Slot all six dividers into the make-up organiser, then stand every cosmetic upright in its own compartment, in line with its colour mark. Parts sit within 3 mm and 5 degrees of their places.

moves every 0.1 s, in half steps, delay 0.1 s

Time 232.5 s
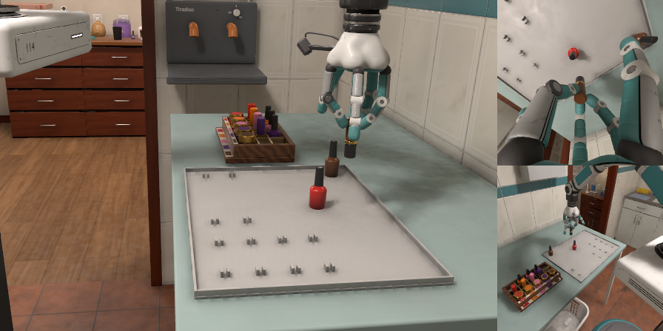C519 R547556472501600500599499514017t500484647i591470645m510513647r491513647l404469642e462436469

R449494595i499500500l503501501
R449496595
R449496595i499500500l504501502
R449498595l505501502
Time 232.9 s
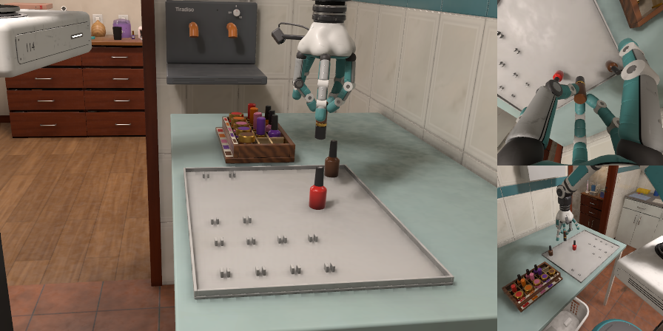C519 R537555493501600500599499514017t500484647i589471645m510513647r491513647l406470643e456430479

R449498595
R449498595
R449498595
R451498592
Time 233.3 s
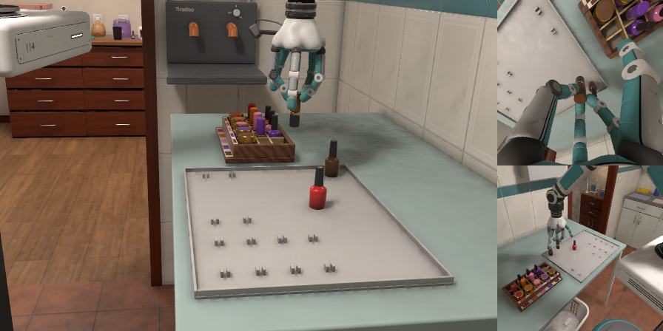C519 R526555515501600500599499514017t500484647i589471645m510513647r491513647l411471645e451427488

R452500590
R456502581
R464504564
R475506541
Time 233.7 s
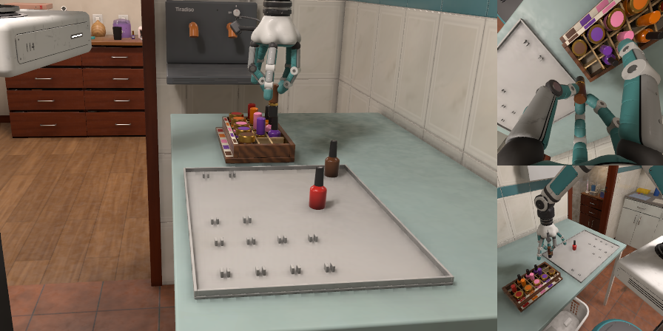C519 R516555534501600500599499514017t500484647i589471645m510513647r491513647l411471645e447427497

R485506522
R494502508
hold
R498498499
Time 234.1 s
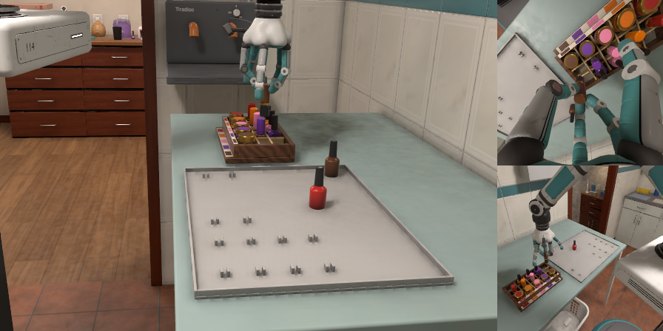C519 R513557541500600500599500514017t500484647i589471645m510513647r491513647l411471645e446428500

hold
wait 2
R500504498
R500512498
R497528497
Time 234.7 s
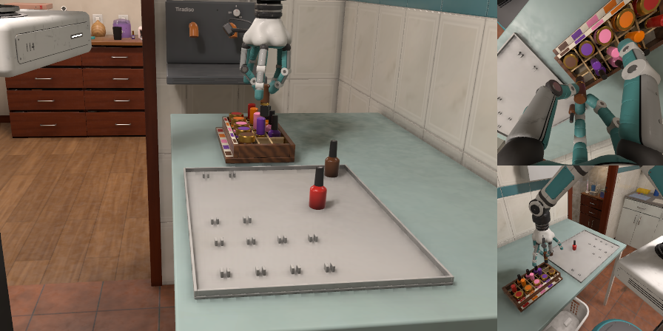C519 R513557541500600501599500514017t500484647i589471645m510513647r491513647l411471645e446428500

R497540497
R499548496
R500550498500500500500m497493496r504494496
R498550499
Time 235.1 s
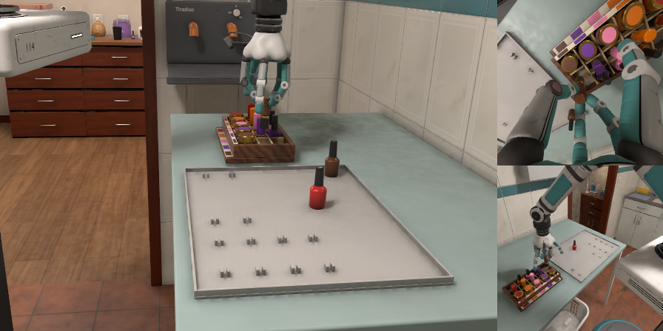C519 R513566541500600500599500514017t500484647i589471645m510513647r491513647l411471645e450432502

R498546499
R498538499
R498530499
R498518499
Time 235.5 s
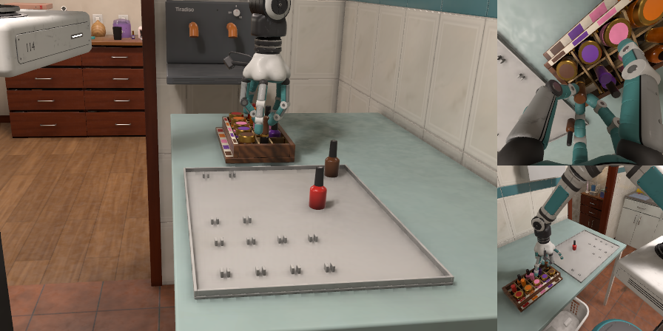C519 R513576541500600500599500514016t500483647i589471645m510513647r491512646l411471645e454438504

R497510497
hold
hold
R496500499t501510495m496492496
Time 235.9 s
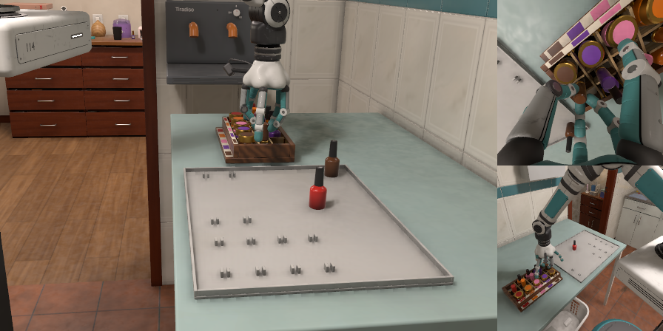C519 R513579541500600500599500514016t500483647i589471645m510513646r491512646l411471645e455440505

Rt501511494m495491495r504493496
R498500499t500509496m496493497r504495497
Rt500503499m499498499r501498499
Rt500499500m500501500r500501500
